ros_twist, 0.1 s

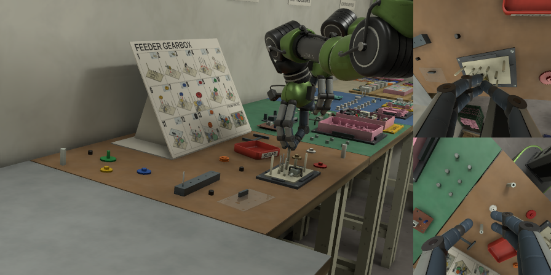R 404 -287 118, -1 0 -100, -71 71 1, 31, tips 0 -25 146, 12 23 147, -12 23 146. L 359 -17 76, -11 32 -94, -33 -90 -27, 0, tips 0 6 146, 12 -8 147, -12 -5 147. Base. Camera -87 1169 391, 48 -84 -25, -86 -51 9

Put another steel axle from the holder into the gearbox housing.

right_twist: {linear: {x: 0.000, y: 0.000, z: 0.000}, angular: {x: 0.00, y: 0.00, z: 0.00}}
right_gripper: {position: 0.031}
right_thumb: {thumb_x: 0.000, thumb_y: 0.000, thumb_z: 0.000}
right_index: {index_x: 0.000, index_y: 0.000, index_z: 0.000}
right_middle: {middle_x: 0.000, middle_y: 0.000, middle_z: 0.000}
left_twist: {linear: {x: -0.004, y: 0.002, z: -0.013}, angular: {x: 0.00, y: 0.00, z: 0.00}}
left_gripper: {position: 0.000}
left_thumb: {thumb_x: 0.000, thumb_y: 0.000, thumb_z: 0.000}
left_index: {index_x: 0.000, index_y: 0.000, index_z: 0.000}
left_middle: {middle_x: 0.000, middle_y: 0.000, middle_z: 0.000}
cmd_vel: {linear: {x: 0.000, y: 0.000}, angular: {z: 0.00}}
